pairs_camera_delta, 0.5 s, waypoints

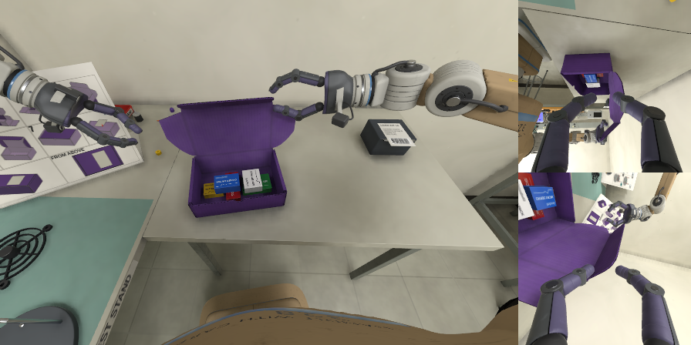R 42 -163 416, -96 -1 27, -23 -53 -82, 32, tips 0 -24 146, 0 24 147. L -293 -88 434, 70 36 62, -15 -76 63, 23, tips 0 20 146, 0 -20 146. Base. Head -9 50. Camera 1272, 0 -63 -77

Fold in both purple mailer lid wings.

R: position x=+48 y=+3 z=+1 rotation rx=+26.8 ry=-4.7 rz=-22.4 grip=+1 thumb thumb_x=+0 thumb_y=-1 thumb_z=+0 index index_x=+0 index_y=+1 index_z=+0 | L: position x=+0 y=+0 z=+0 grip=+1 thumb thumb_x=+0 thumb_y=+0 thumb_z=+0 index index_x=+0 index_y=+0 index_z=+0 | head pan=+0.1 tilt=-0.1
